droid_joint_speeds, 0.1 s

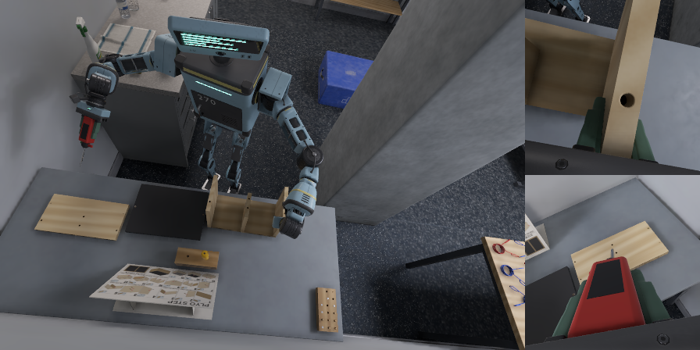R joints 37 66 -7 126 51 -77 37, 493 -398 1122, 76 0 -65, 0 -100 0, 42. L joints 89 54 -83 57 93 -106 -164, 454 501 946, -42 -10 -90, -24 97 0, 18. Torso joints 493. Base. Camera 901 384 2058, -50 -4 -87, -34 93 15

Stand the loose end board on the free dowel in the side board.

[0.05, -0.02, -0.03, 0.00, -0.01, -0.02, 0.00, 0.71, -0.08, -0.05, 0.00, -0.10, -0.02, 0.08, -0.06, 1.00, -0.001, 0.000, 0.000, 0.00]
